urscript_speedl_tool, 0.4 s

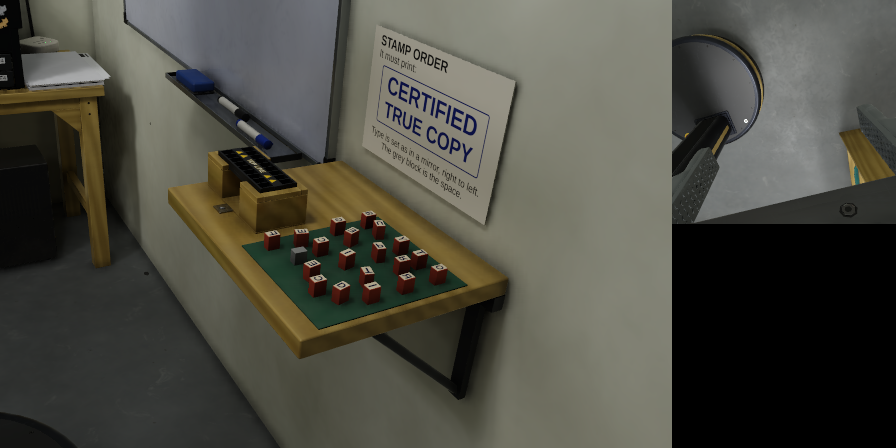R -249 174 472, 0 100 0, 59 0 -81, 110. Base. Camera 1304, 4 47 88, 100 -9 0

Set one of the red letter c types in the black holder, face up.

speedl(in_tool([-0.001, 0.001, 0.000, 0.00, 0.00, 0.00]), a=5)
rq_move(0)
set_base([-0.056, -0.178, 0.510])
